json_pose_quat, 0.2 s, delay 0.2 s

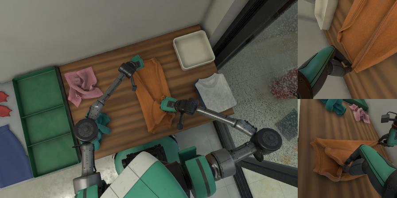R 346 -203 56, -10 0 -100, 61 79 -6, 0, tips 15 36 126, 17 51 125, 6 45 63, -10 43 56, -22 42 51. L 656 -105 47, 44 30 -85, -13 95 27, 0, tips 14 -37 126, 17 -51 125, 6 -45 65, -10 -42 57, -22 -41 52. Base. Camera 262 -72 1164, 16 -5 -99, -31 -95 0
{"right": {"position": [0.346, -0.203, 0.056], "rotation": [0.045, -0.327, -0.944, 0.018], "gripper": 0.000, "thumb": [0.015, 0.036, 0.126], "index": [0.017, 0.051, 0.125], "middle": [0.006, 0.045, 0.063], "ring": [-0.010, 0.043, 0.056], "little": [-0.022, 0.042, 0.051]}, "left": {"position": [0.656, -0.105, 0.047], "rotation": [0.235, -0.034, 0.960, 0.148], "gripper": 0.000, "thumb": [0.014, -0.037, 0.126], "index": [0.017, -0.051, 0.125], "middle": [0.006, -0.045, 0.065], "ring": [-0.010, -0.042, 0.057], "little": [-0.022, -0.041, 0.052]}, "base": [0.000, 0.000, 0.000]}

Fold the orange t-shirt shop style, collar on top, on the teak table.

{"right": {"position": [0.345, -0.212, 0.046], "rotation": [0.045, -0.326, -0.944, 0.019], "thumb": [0.017, 0.057, 0.119], "index": [0.020, 0.033, 0.118], "little": [-0.021, 0.041, 0.051]}, "left": {"position": [0.656, -0.110, 0.035], "rotation": [0.236, -0.034, 0.960, 0.147], "thumb": [0.016, -0.049, 0.123], "index": [0.018, -0.042, 0.123], "ring": [-0.010, -0.043, 0.057]}}
